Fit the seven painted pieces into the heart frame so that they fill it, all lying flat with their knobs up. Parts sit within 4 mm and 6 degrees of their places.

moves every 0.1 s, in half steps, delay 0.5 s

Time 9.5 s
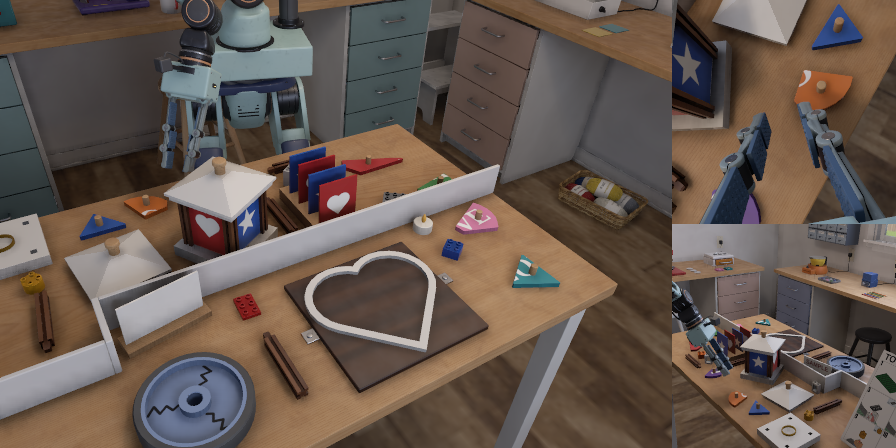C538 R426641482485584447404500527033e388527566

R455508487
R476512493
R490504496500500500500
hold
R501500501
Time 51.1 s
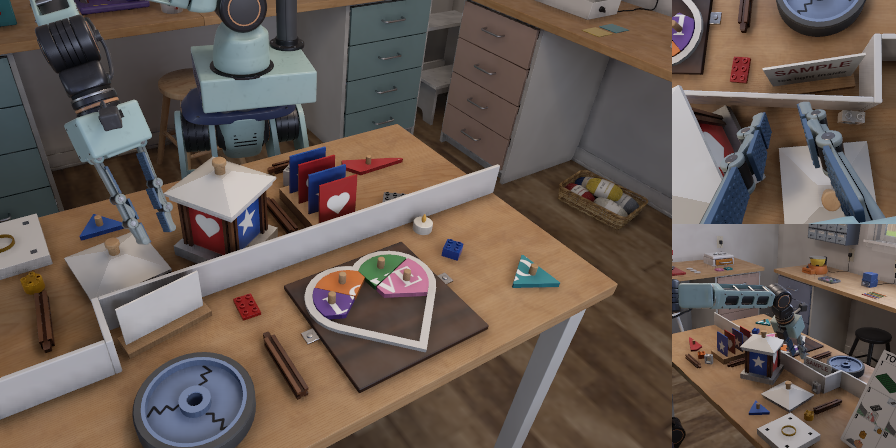C538 R427630419537587466433500425033e369560524

R430508577501492501500e480522578
R432516582503494500500
R436528577501492499500
R447542571501492499500
R461552554503494500500
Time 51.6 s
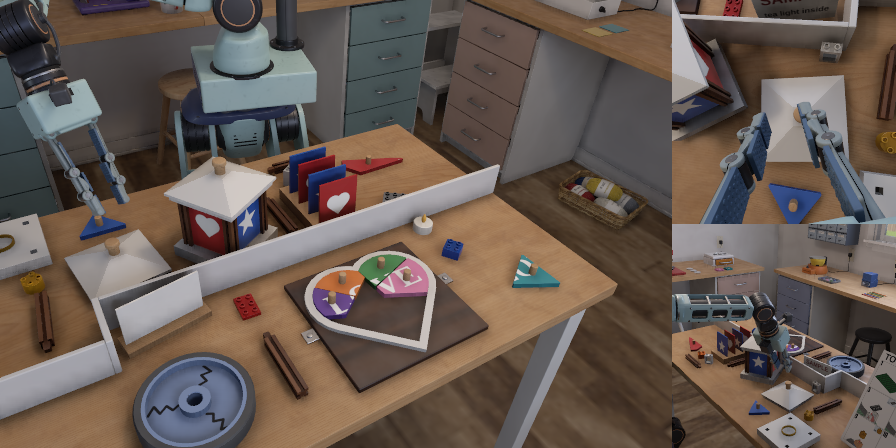C538 R407630435540586469438500421033e362563541

R478556534501496501500
R492544514
R497520503
hold
hold
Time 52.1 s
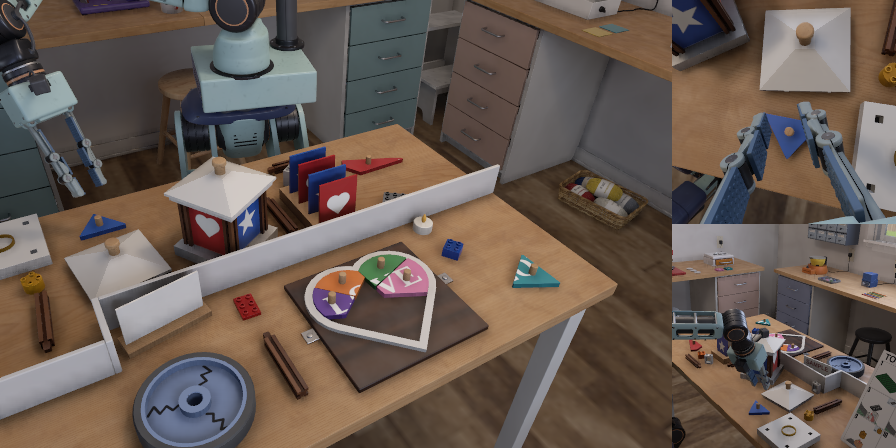C538 R389638457542586472444500417033e357572564

hold
R508518491
R517538483
R515544484
R510538490
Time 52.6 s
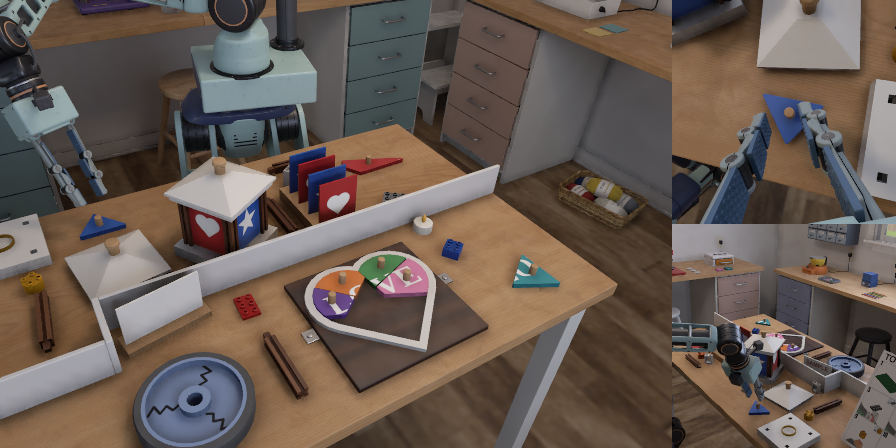C538 R388644458542587472445500417033e357575565

R504526496
R501516499
R500506500
hold
R500500500
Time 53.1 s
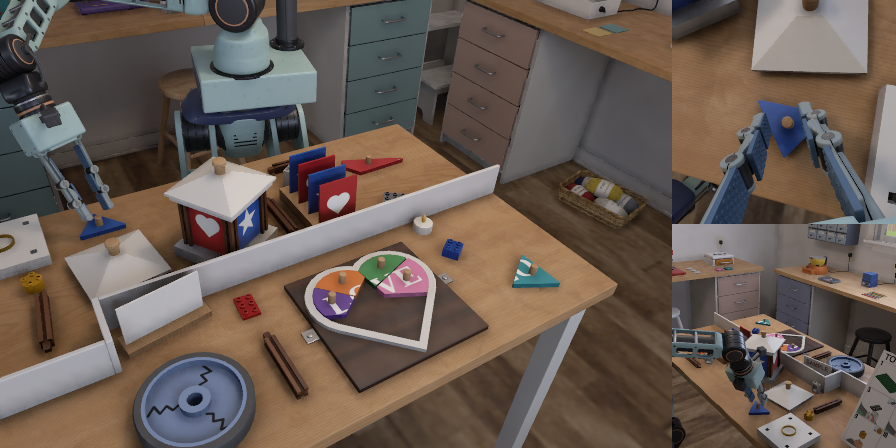C538 R391652455542587473445500417033e356578561

R500500500500500500467
hold
hold
hold
hold
hold
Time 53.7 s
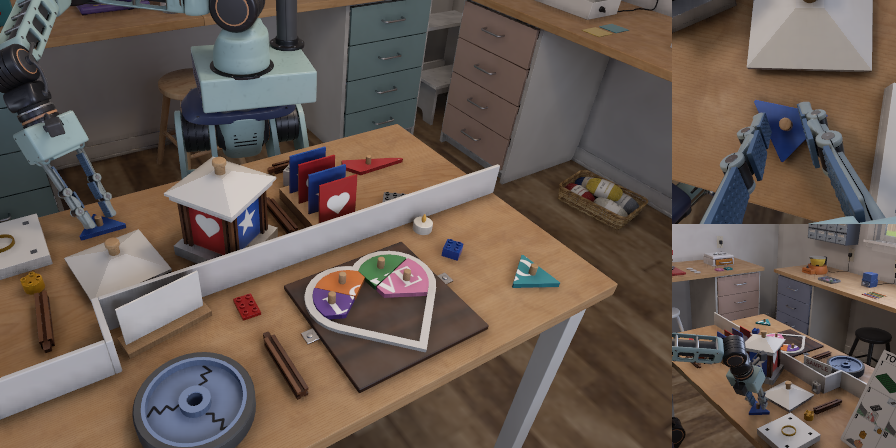C538 R391655455542587472445500417033e356579561

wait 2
R503474497
R506446494500504500500
R514422486500512500500
R524412473500520500500e510446493
R539416457500524500500
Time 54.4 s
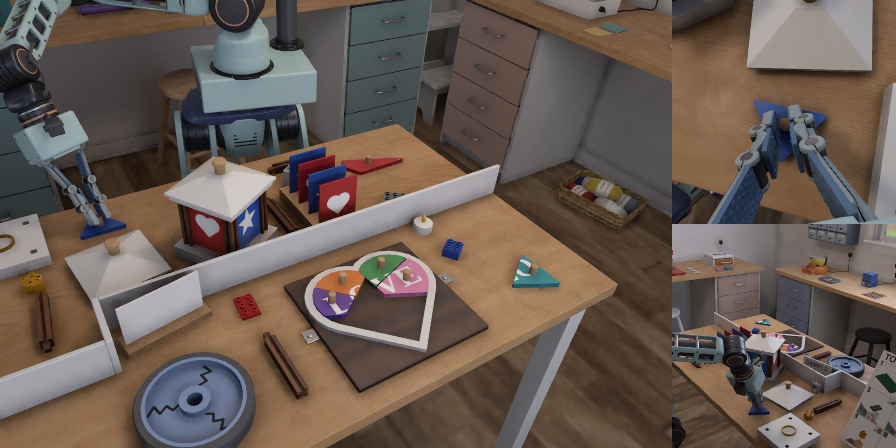C538 R391655455542587472445500417011e356579561

R553430445500524500500
R566448435500524500500
R574466430499524499500
R580482430499526499500
R582490432497526500500
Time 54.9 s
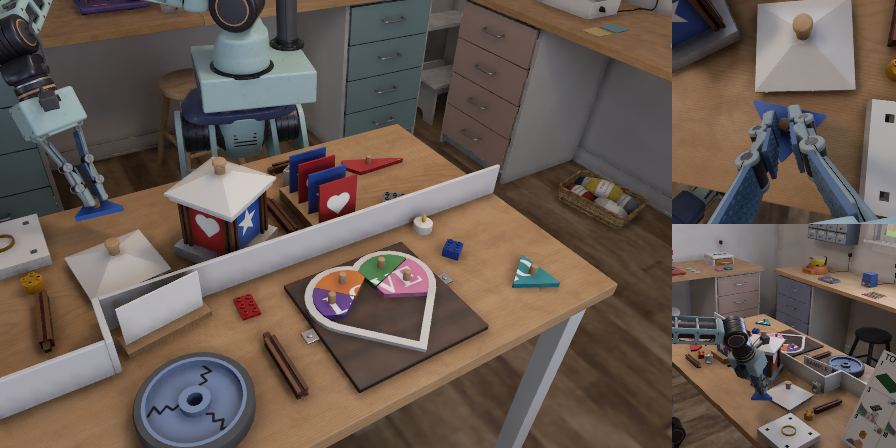C538 R395637451538587468436500423011e358567559

R587494434497526500500
R588496438497526500500
R590496442499524501500
R593496448500524500500e568452421
R593498451499526499500e574458427
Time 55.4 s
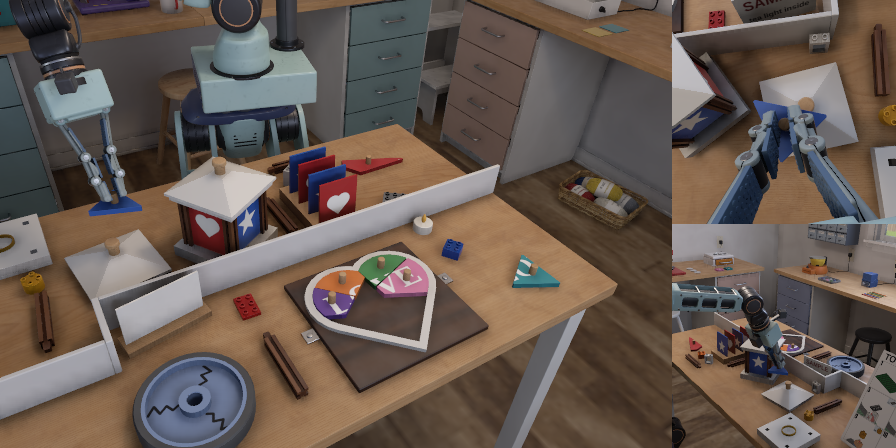C538 R414627433530587461420501440011e367551541

R594498455497526500500e582460429
R598496459499526501500e591464432
R603496463500526500500
R601496467499526499500
R603498472499524499500
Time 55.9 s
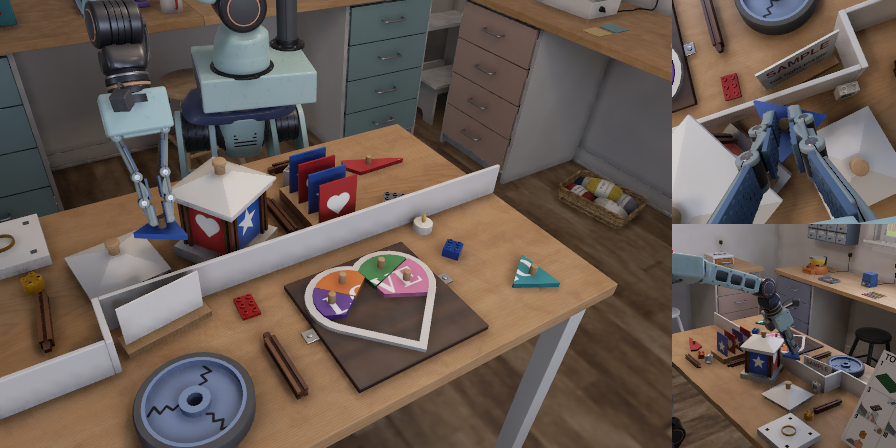C538 R439626418520587455408500460011e385537519

R604498479499524499500
R607498481497526500500
R607498487499526501500e594514452
R607500490500524500500
R606502494499524499500
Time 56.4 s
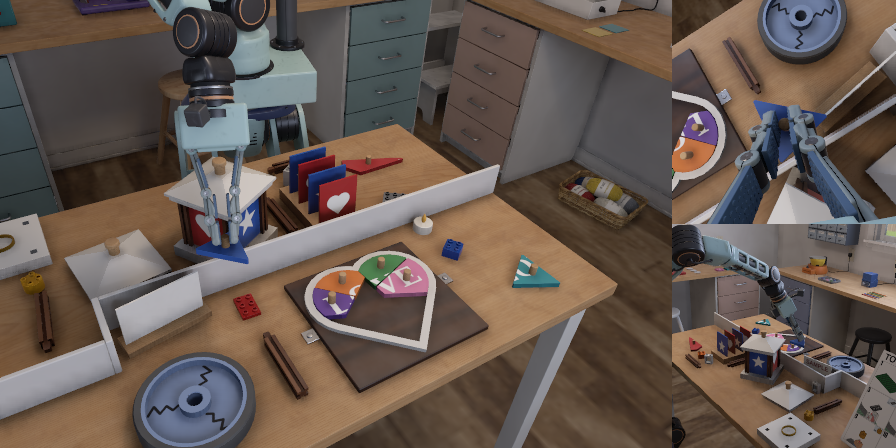C538 R466626408508587451401500483011e410531502

R608504501499524499500
R609510505499526499500
R608520507500526500500
R601532508499524501500
R592544511497522500500
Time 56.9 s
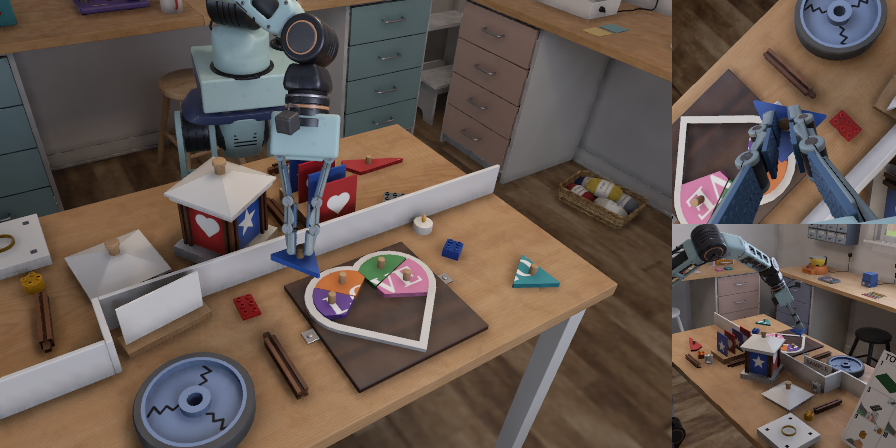C538 R495626404496587451400500507011e436535490

R577562510499522499500
R558574509499522499500
R535572507499516499500
R516556504499510499500
R504532501
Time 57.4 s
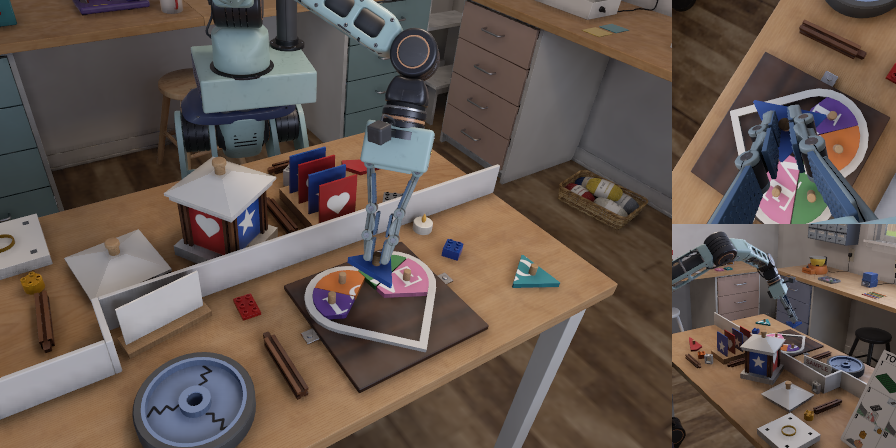C538 R524632406484587453405499530011e466547484

hold
hold
hold
hold
R500504500
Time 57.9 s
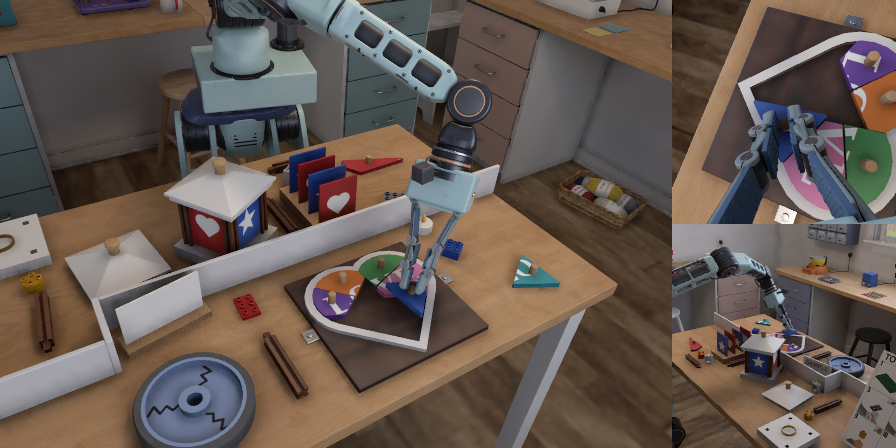C538 R535649408477587456411500545011e479560482

R500510500
R500514500
R500512500
R501510501
R503510503
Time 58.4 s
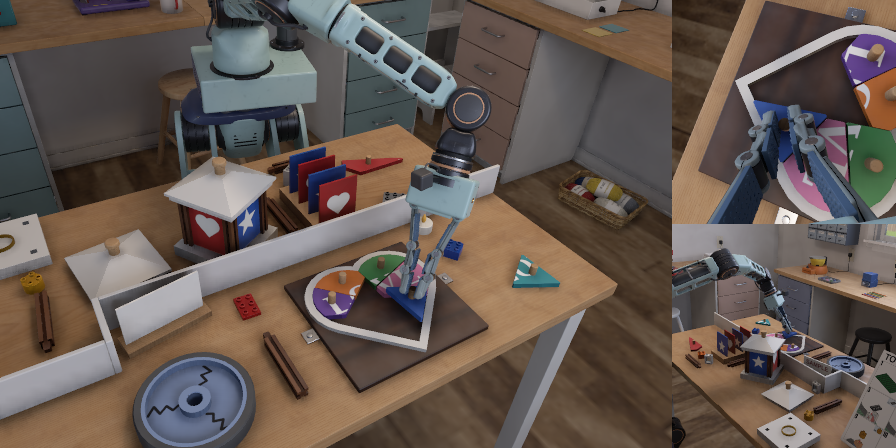C538 R535649408478587456411500545011e479560482

R501508501
R500508500
hold
hold
hold
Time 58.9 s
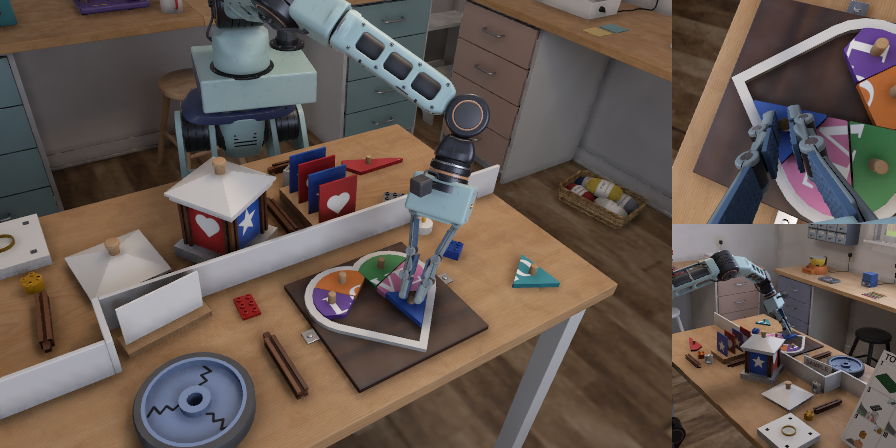C538 R535653409478587456411500545011e479562482

hold
R500500500500500500516
hold
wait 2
R501496501500500500505
R506480503500498500500
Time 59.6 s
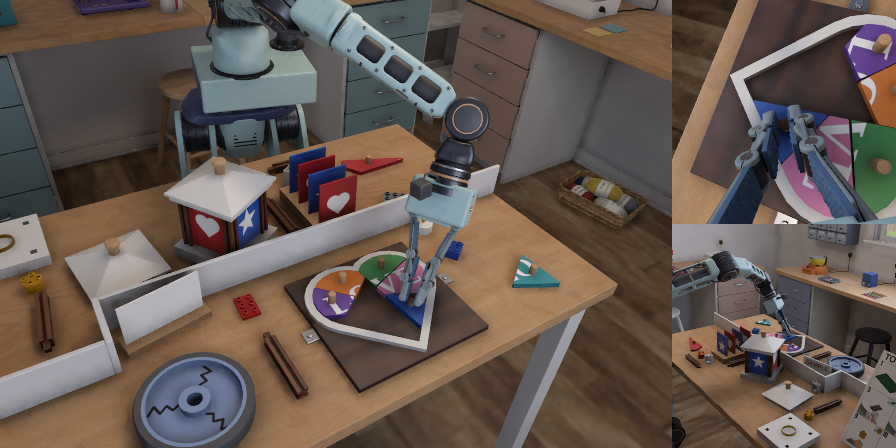C538 R535653409478587456411500545012e480562482

R514460505500494500500
R528454514499484501500e494476506
R543456519499472501500
R550470523499466501500
R554478525499464501500
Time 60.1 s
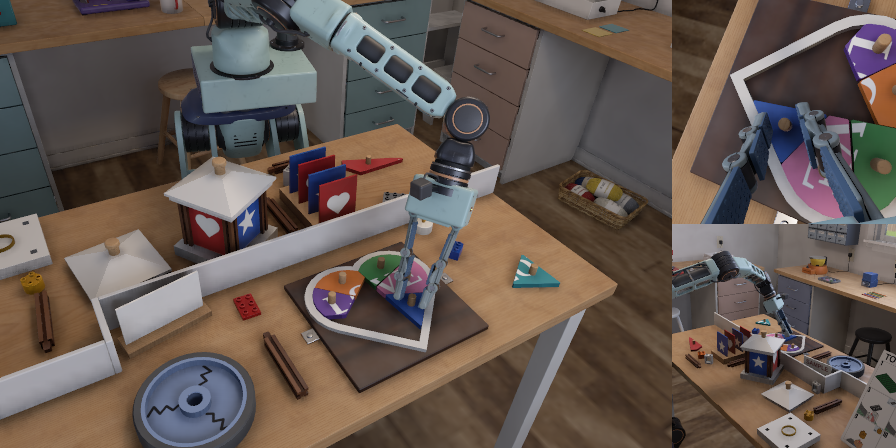C538 R535653409478587456410500545032e480561482

R557488527500464500500
R560490527499464499500
R558494526499464499500
R558498526499464499500
R558502526497464500500
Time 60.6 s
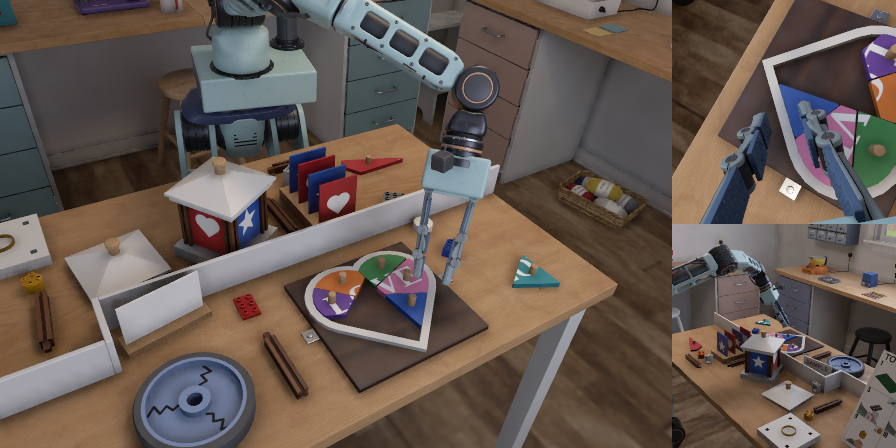C538 R545642413487586451403500524033e478555484

R558502526499464501500
R557502527500464500500
R558502526499464499500
R558504526499464499500
R558506526499464499500
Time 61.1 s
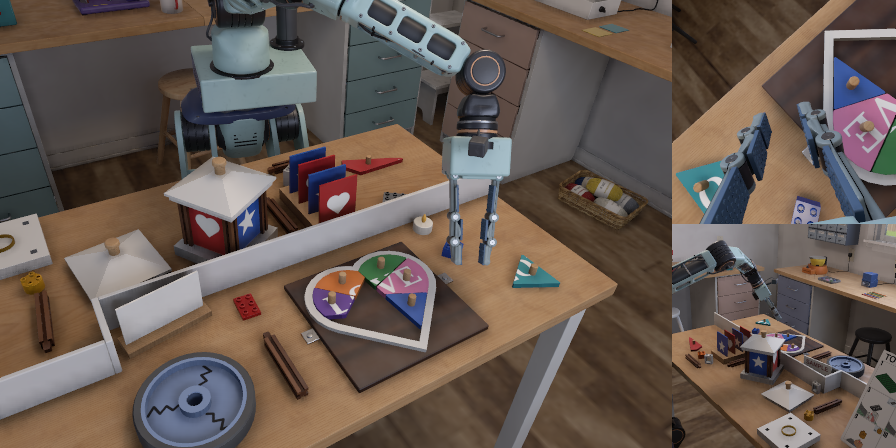C538 R561641421505585448400500491032e479552485

R558506526499464499500
R557506527499464499500
R548512522499474499500
R540516516499484499500
R526512511501492499500
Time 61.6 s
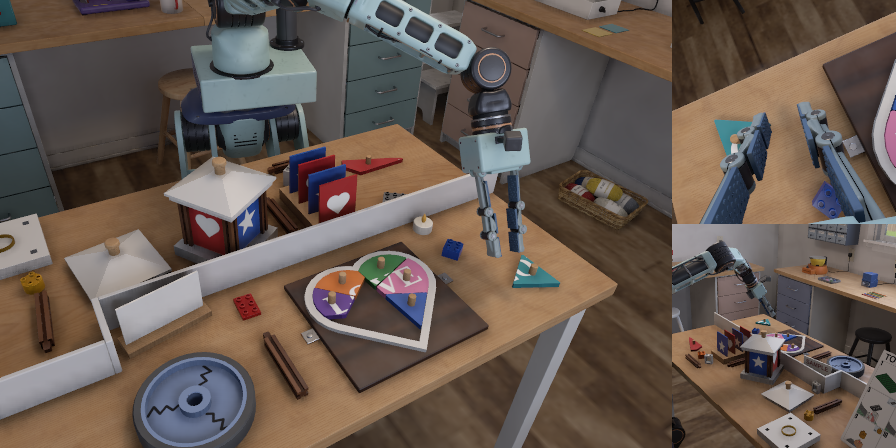C538 R576641428522585452409500458033e481555485

Re500510497
hold
hold
R504522496
R507542490
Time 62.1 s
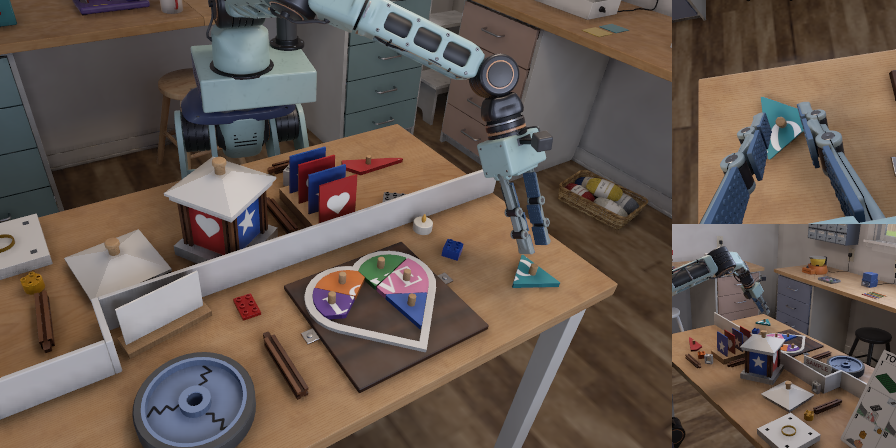C538 R589644434533584457421500438033e484559485

R507550490
R506540494
R501528499
R500518500
hold
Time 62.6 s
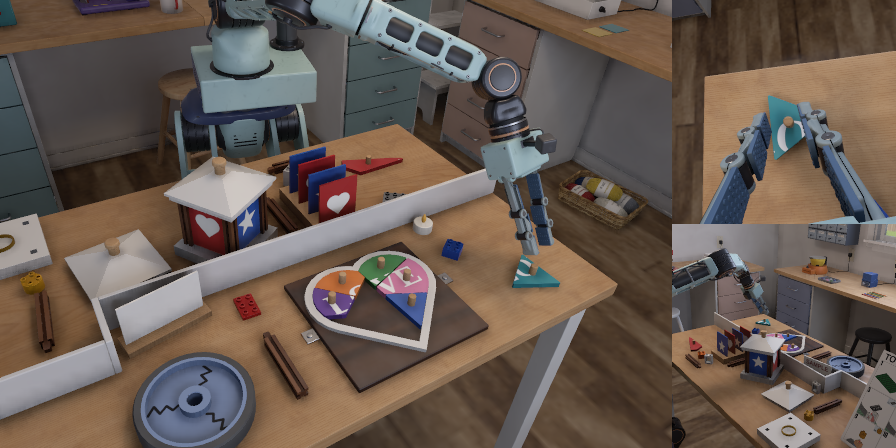C538 R590647434534584458422500437033e486563484

hold
R500500500499500499467
hold
hold
hold
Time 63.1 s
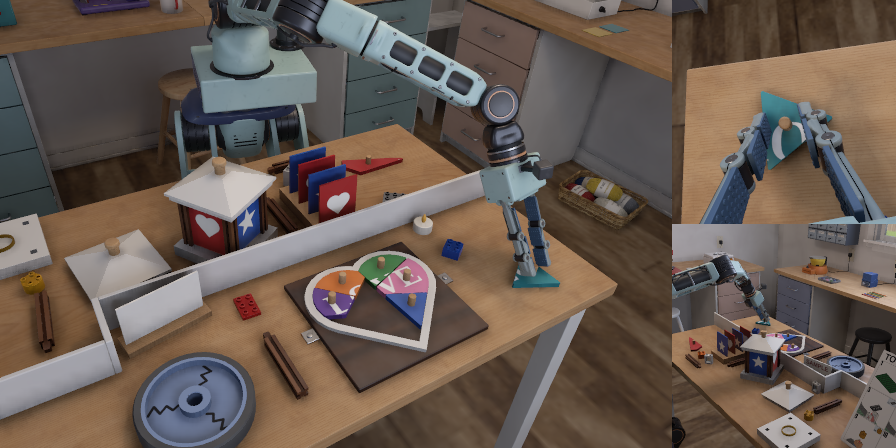C538 R591656433534584458422500437033e487567484

hold
hold
hold
hold
R497476500
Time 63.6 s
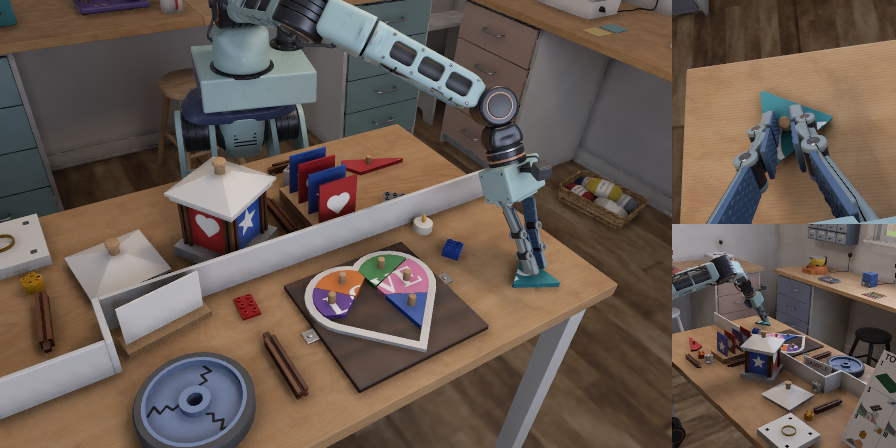C538 R591656433534584458422500438012e487567484

R491450497
R472428492501498501500
R450428485
R425448477500496500500
R406476473e411466483
R396492469501496501500e405476483
R396496469e408480489
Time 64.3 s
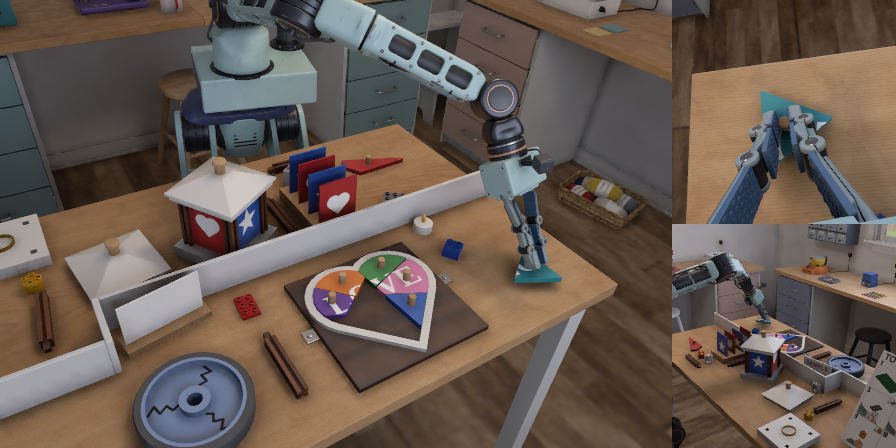C538 R590649432535584458422500437012e483561484

R396498469501498501500
R395500470500496500500
R395500470
R398500470501498501500
R396504469501496501500
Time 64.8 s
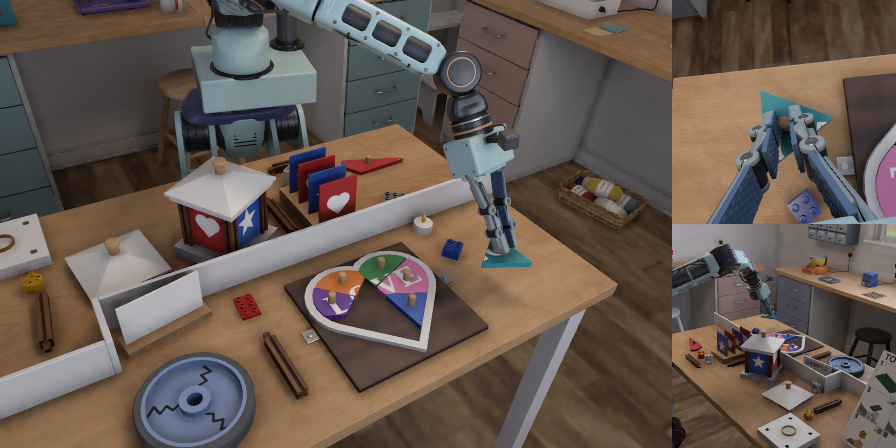C538 R567639425536584459424500435012e461552480

R399510469e419510505
R405522472500498500500e427518504
R413536474501498501500
R442544482
R467544491499498501500
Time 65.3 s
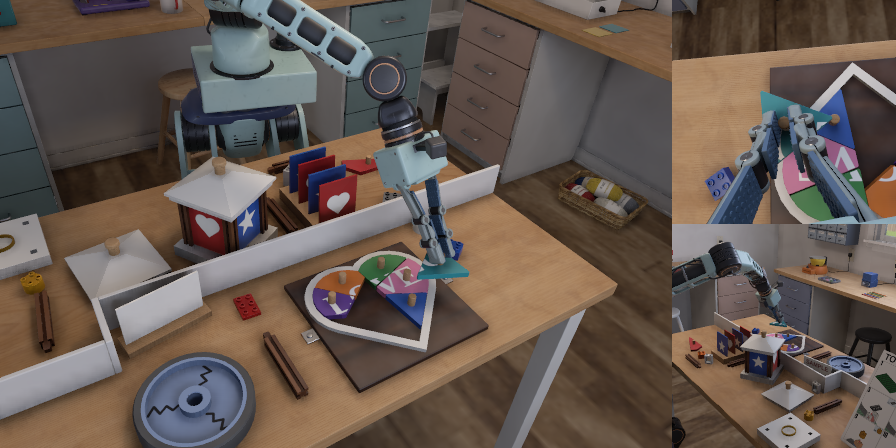C538 R539639417537584460426500433012e437548481

R489528497
hold
hold
hold
R501502499500502500500
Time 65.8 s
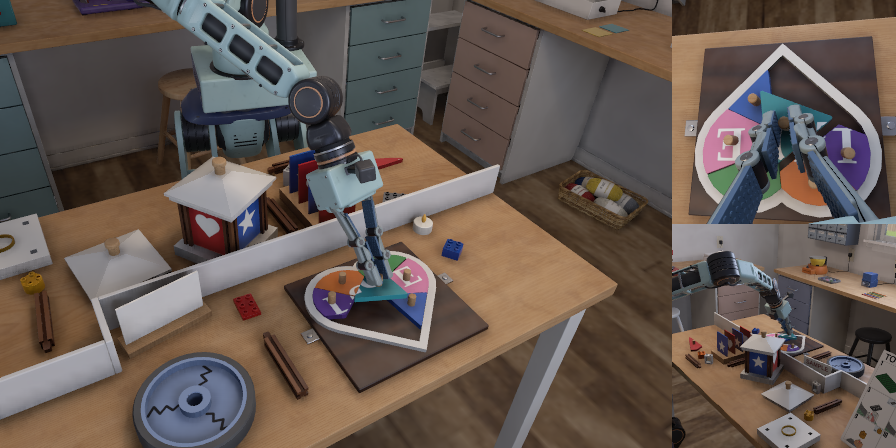C538 R518647410538584461428501431012e423554481

R501504499500504500500
R501508499
R500512500
R500512503
R500510506
R500508506
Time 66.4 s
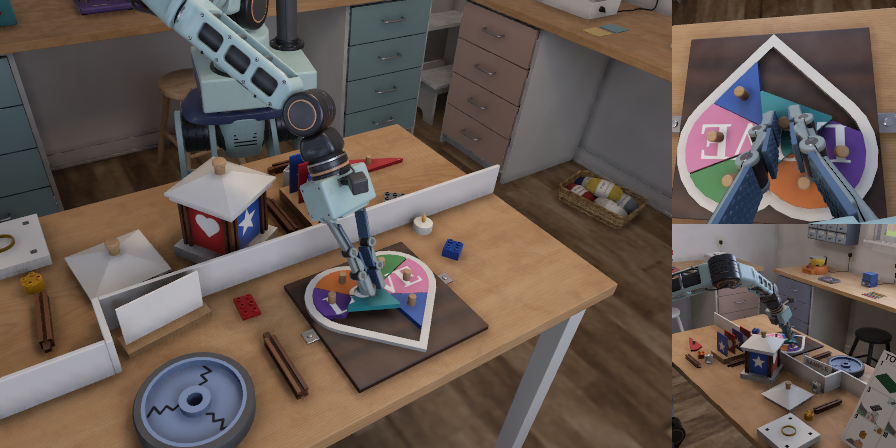C538 R517649410537584460427500431012e424554481

R499508501
hold
hold
hold
hold
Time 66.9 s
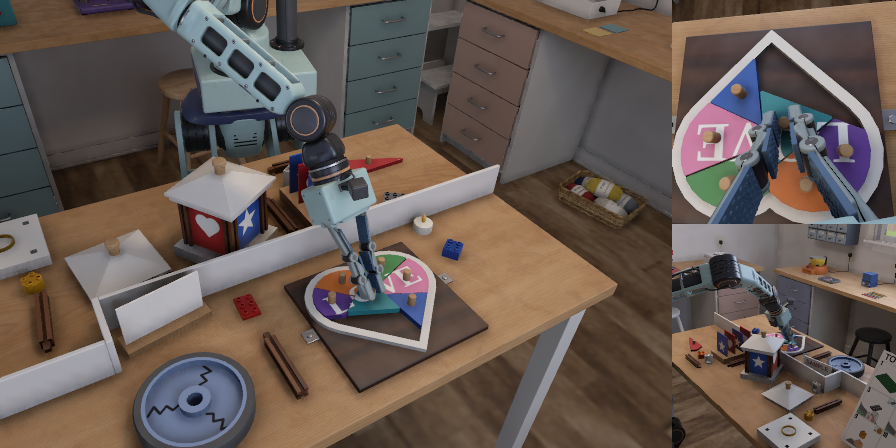C538 R518652411537584460427500432012e425554481

hold
hold
hold
R499502501500500500516
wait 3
R501484501501498501505
R503462506501496501500
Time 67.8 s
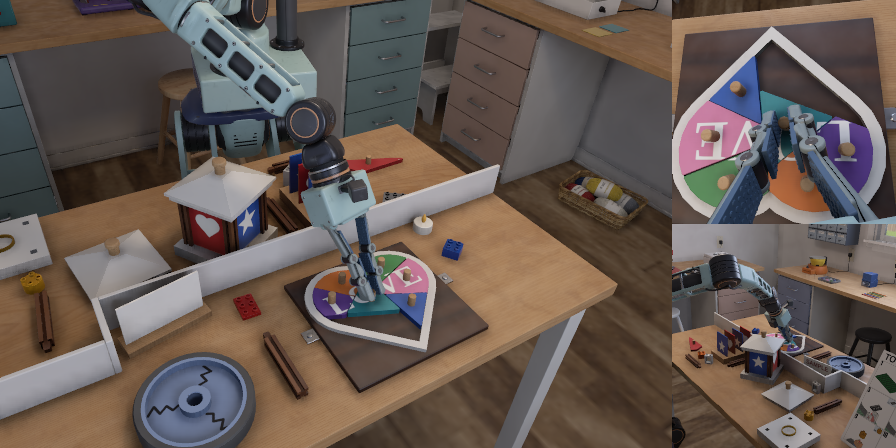C538 R518653411537584460427500432012e425555481

R506446517500486500500
R510442532500474500500
R513450544501464501500
R518462553503462500500e459522505
R518474559503462500500
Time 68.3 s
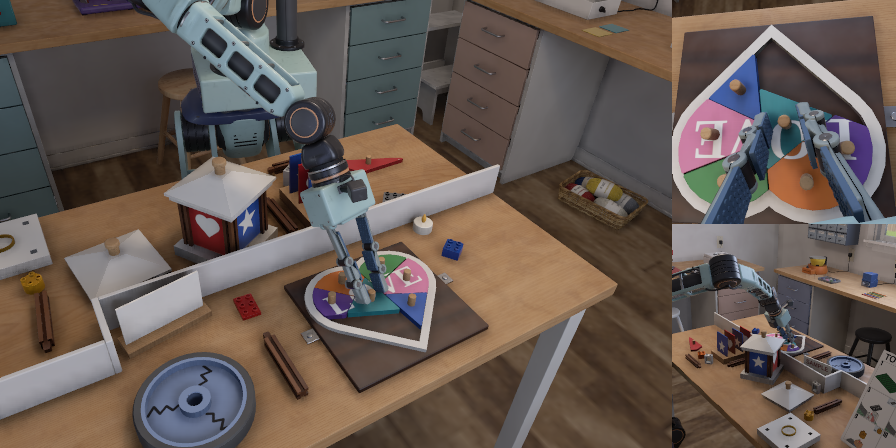C538 R517651411537584461428500431033e424553481

R516480563500460500500
R517486566500460500500
R515492565501462501500
R515496568501460501500
R514498569501462501500
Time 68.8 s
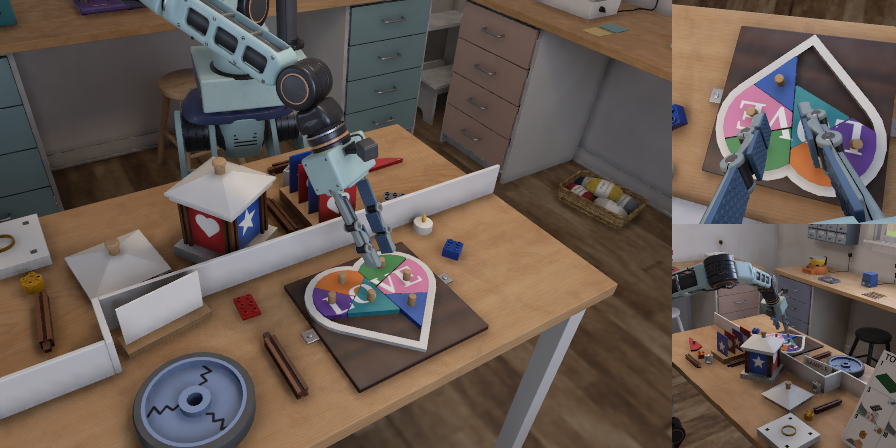C538 R521638422546584473449500414033e415554484

R511498569503462500500
R509498568501462501500
R509502568501460501500
R510502571501460501500
R507502568501462501500
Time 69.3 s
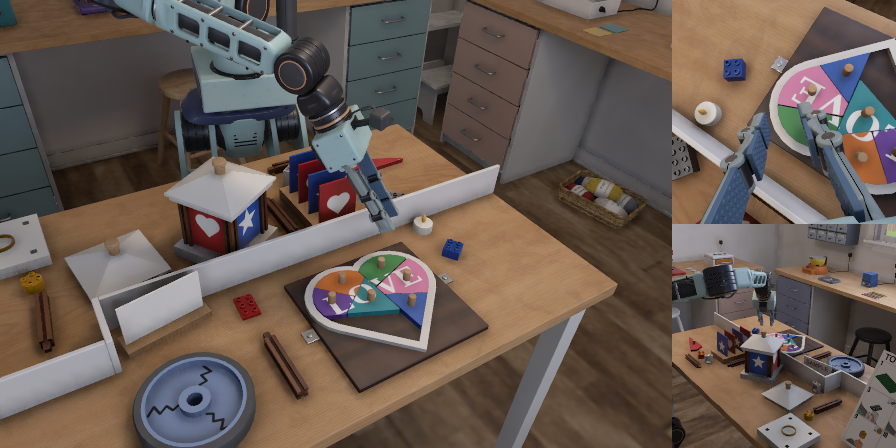C538 R524635440552585491484499401033e410560484

R505502569501462501500
R504502571501460501500
R501502568501462501500
R500504569501462501500
R498504571500462500500e513522490
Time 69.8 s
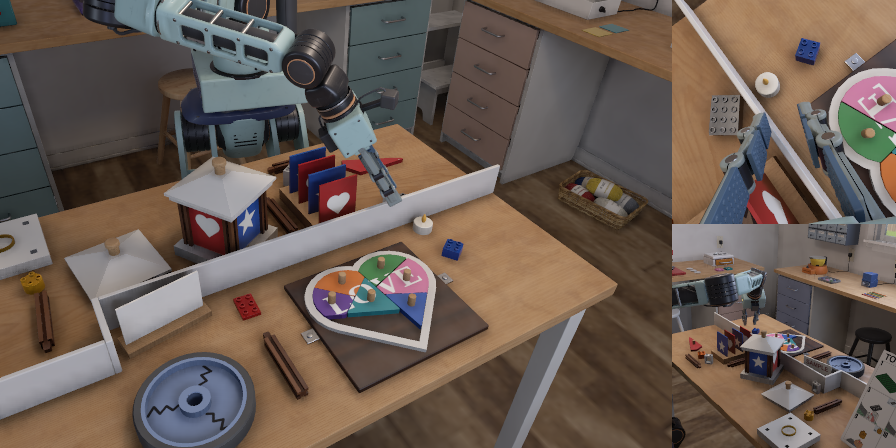C538 R526634459551585510520500402033e409566482

R497504569500462500500
R497506569501462501500
R495504568501462501500
R494506569500460500500
R491506569500460500500
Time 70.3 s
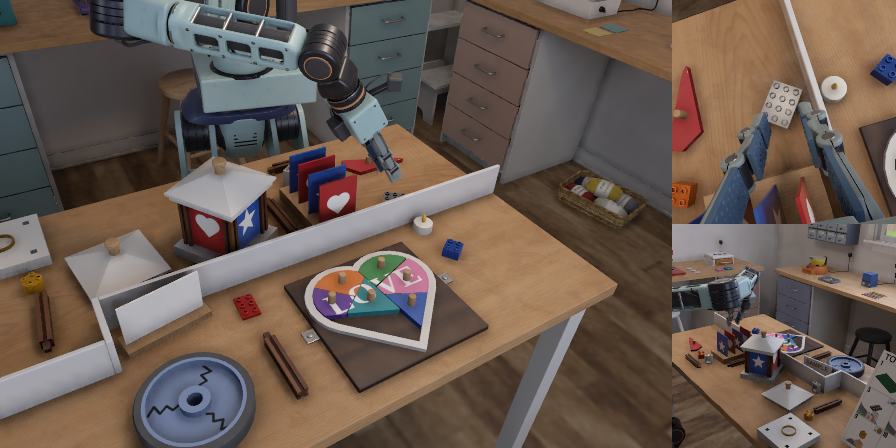C538 R527635478544586527553500415033e411570480

R491508569500462503500
R490512568500462503500
R487516565500462500500
R488524558500468500500
R489532548500476500500e520526491
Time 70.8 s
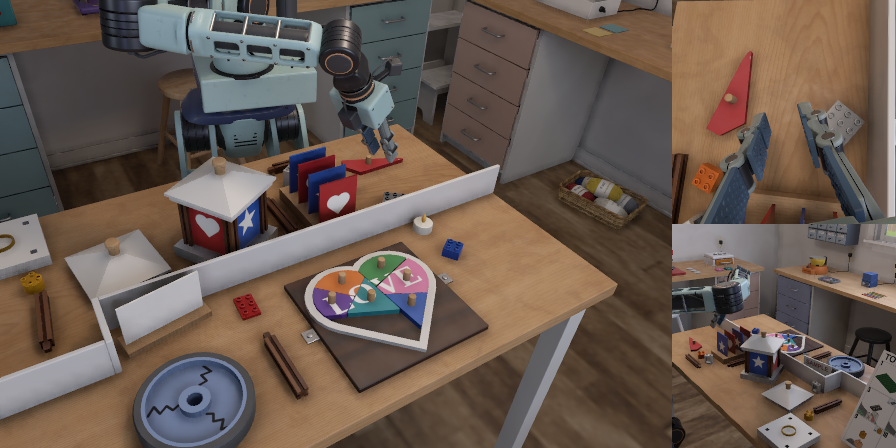C538 R525636497531586541580499440033e417574478

R493528530500486500500
R497514511500494500500
hold
hold
hold
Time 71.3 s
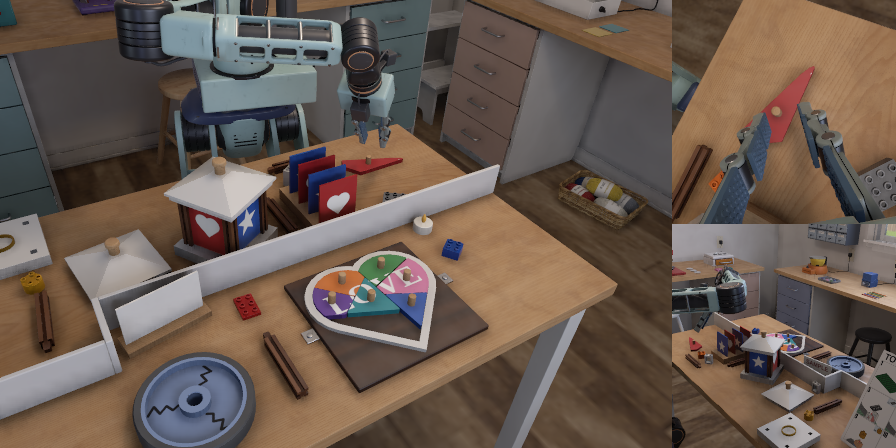C538 R522641514515587547595500469033e424577475

hold
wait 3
R502520507
R502540513
R500544511
R499538507
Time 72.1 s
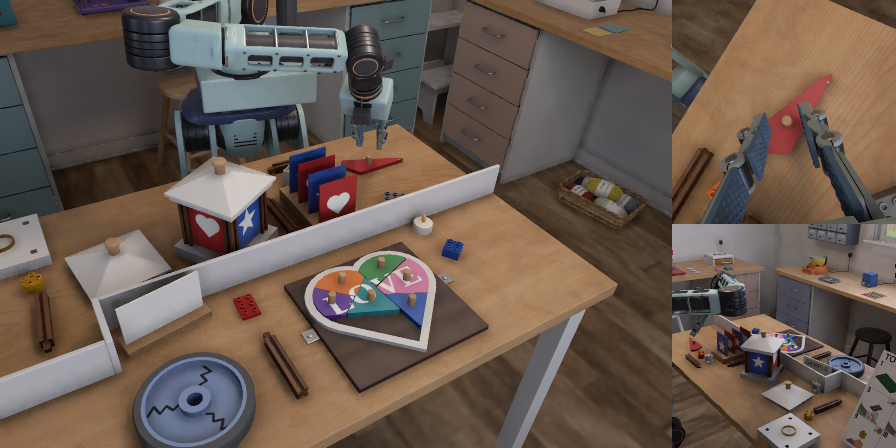C538 R521644516513587548596500474033e424578475

R499528504
R500516503
R500508500
hold
hold
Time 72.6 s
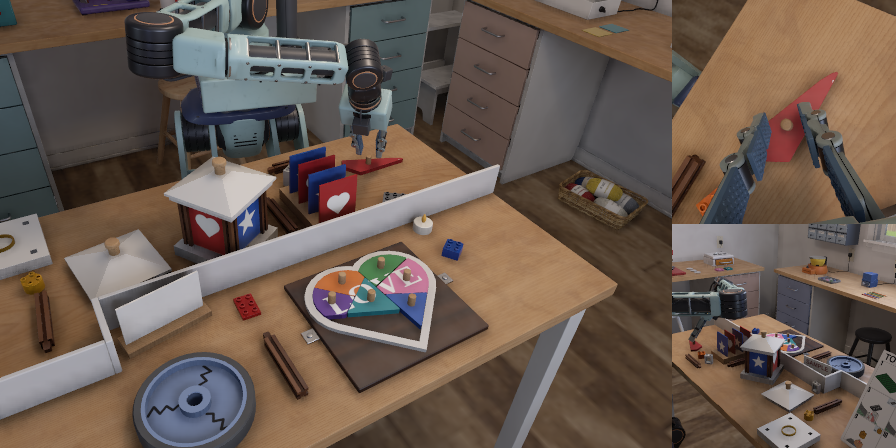C538 R521652519513587548596500473033e425582474

R500500500500500500467
hold
hold
hold
hold
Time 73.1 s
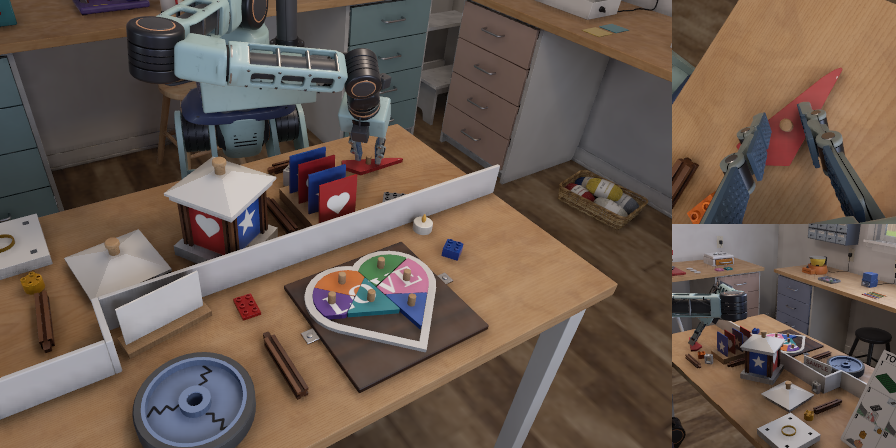C538 R521655519513587548596500473033e425583474

hold
hold
hold
R500474497500504500500
R500448497500510500500
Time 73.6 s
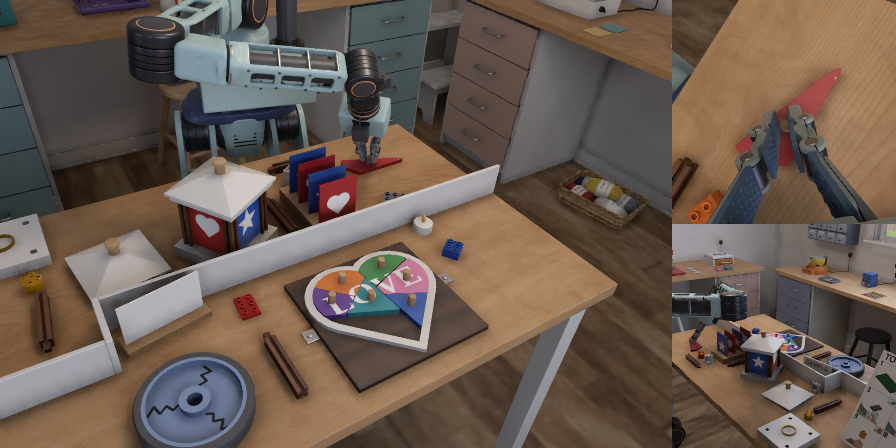C538 R521655519513586548596500473011e425583474

R499436496500520500500
R500438494501532501500e463466515
R500438492501538501500
R500442489501538499500
R498446484501536499500
R500446477500538500500
R500448472500538500500
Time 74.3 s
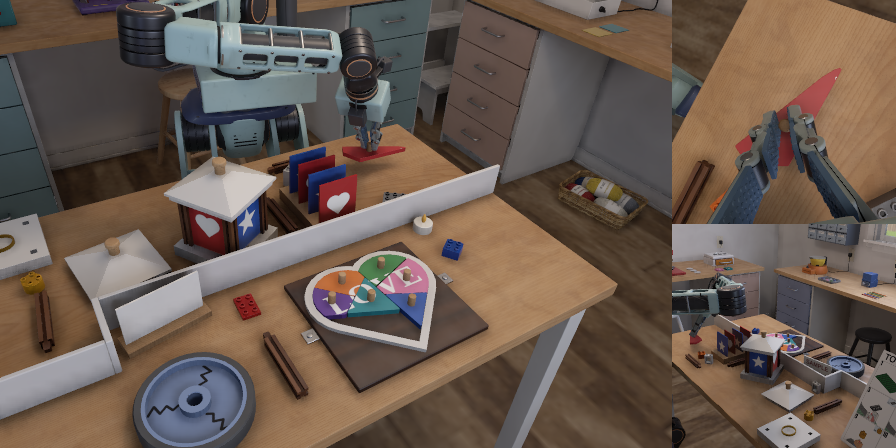C538 R521642518520587546591500459011e420575476

R500454469500538500500
R499460460501538499500
R501466453500538500500
R501474448500538500500
R499482443500538500500
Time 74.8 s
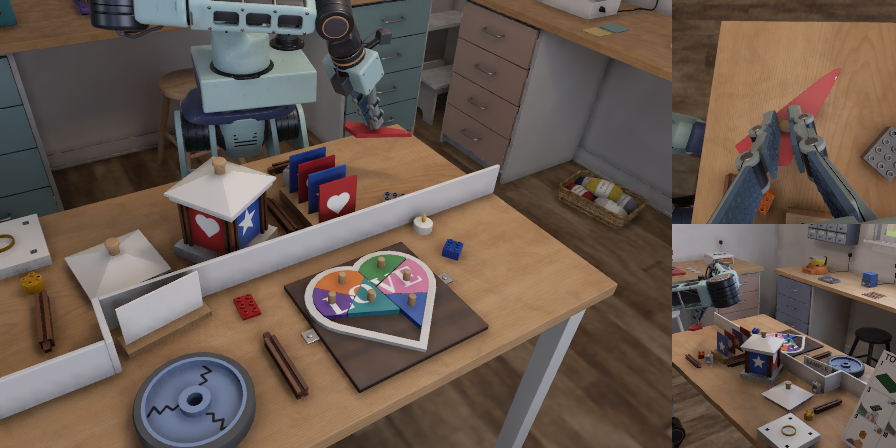C538 R521627513535587535571500430011e409563483

R498490442500538500500
R499496443500536500500
R501500442499538499500
R499500441499538499500
R498500442499538501500
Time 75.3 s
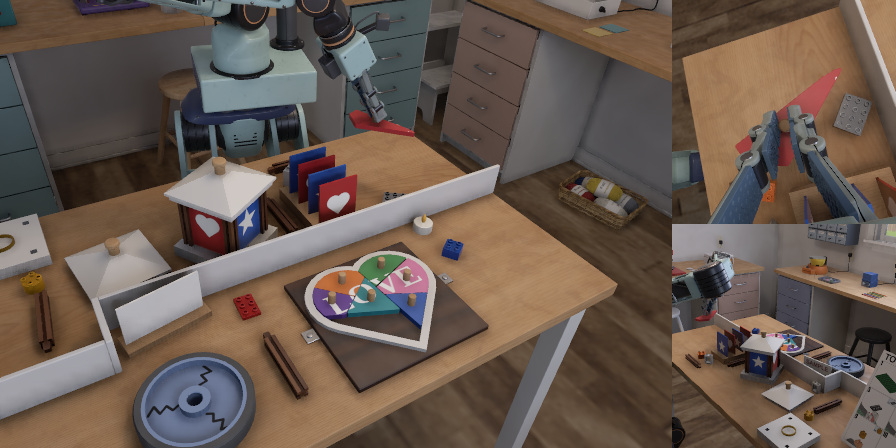C538 R521619500545587521542501409011e402554491

R499498441499540501500
R499498443499538499500
R499498443499538499500
R499500441500538500500
R501500442499538501500e528462514
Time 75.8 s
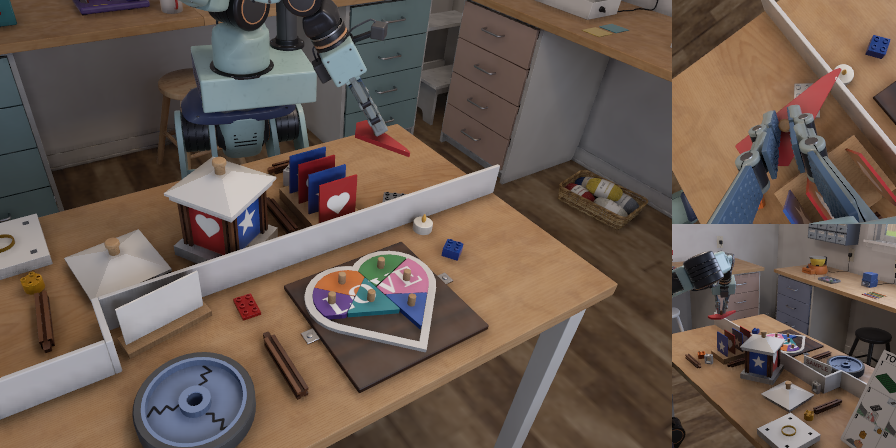C538 R521619484550587504507501400011e401546496

R501498442497538500500e534460514
R501498442497538500500
R499498441500538500500
R501500442500538500500
R499498443497538500500
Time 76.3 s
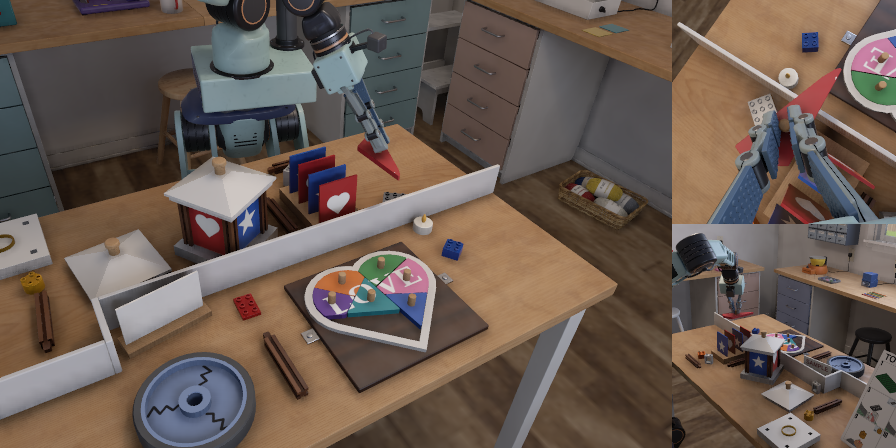C538 R521619468548587487472501404011e406535500

R499498443497538500500
R499498443500538500500
R501500442500538500500
R501498442497538500500
R501498442497538500500
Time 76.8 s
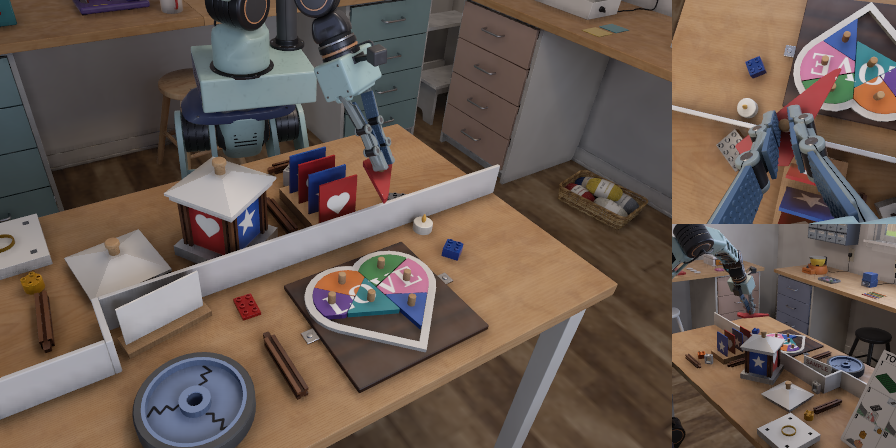C538 R522619452540587470440500420011e418525503

R501498442500538500500
R501500442500538500500
R501500442497538500500
R501500442497538500500
R499500443500538500500
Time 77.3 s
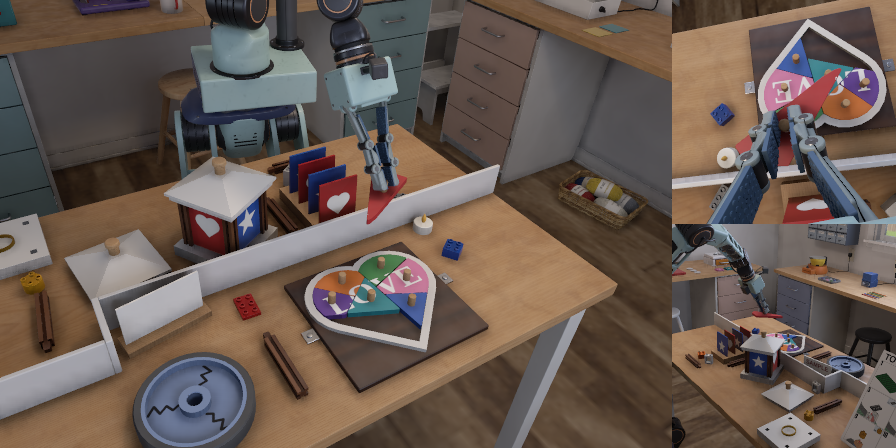C538 R522619438528587459418500443011e429522503

R501504442500538500500
R502508443497538500500
R501514445497536500500
R499524449499538499500
R501532453499538499500
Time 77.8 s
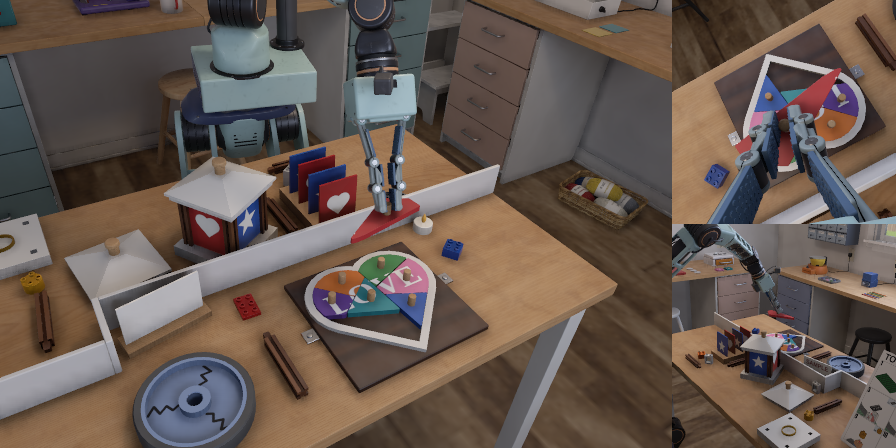C538 R522619421510587452402500480011e445526496

R501538459499538501500
R501544465499536501500
R502552472497536500500
R501554479497538500500
R501556484499538499500
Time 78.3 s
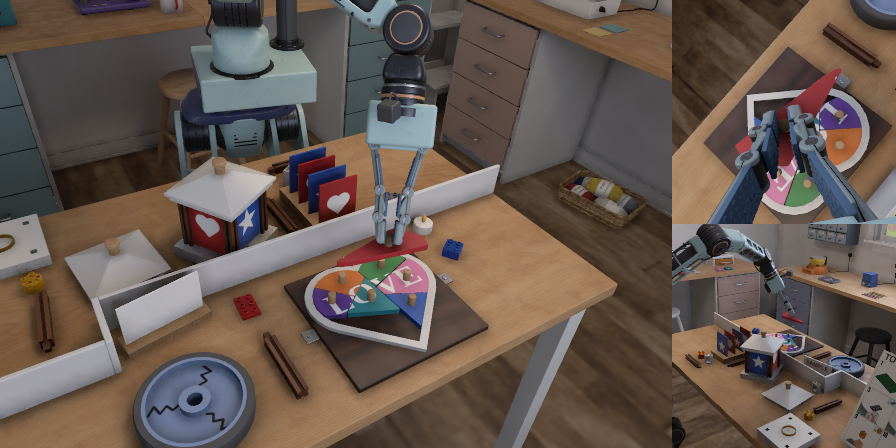C538 R522624406492587451401500516011e459537489

R501556490499536499500
R500556494500528500500
R501552496499520501500
R500530497
hold
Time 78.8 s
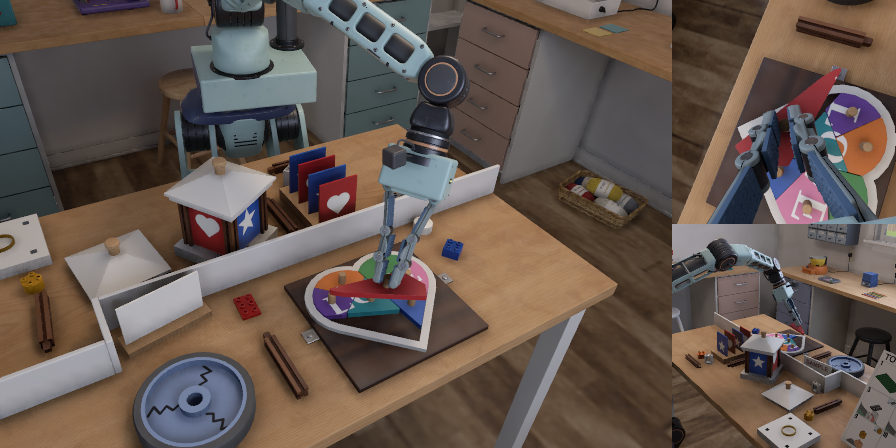C538 R523638399475587457413500550011e475554483

R500498500
R500500500501500499500
hold
R500500500
R503506500
